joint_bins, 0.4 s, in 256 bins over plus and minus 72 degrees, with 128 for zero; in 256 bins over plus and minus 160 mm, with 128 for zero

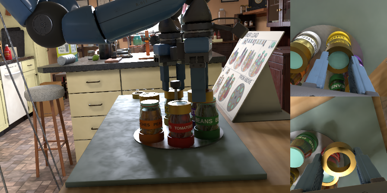R joints -1 28 78 0 -106 -165, 599 -207 149, 0 0 -100, -24 -97 0, 55. L joints -24 27 77 0 -104 -45, 550 9 131, 0 0 -100, 93 36 0, 38. Torso joints 815. Base. Camera 511 -882 290, -5 98 -20, 100 4 -7

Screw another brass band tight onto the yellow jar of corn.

128 129 127 128 129 128 122 128 128 124 128 131 42 102 128 128 128 128
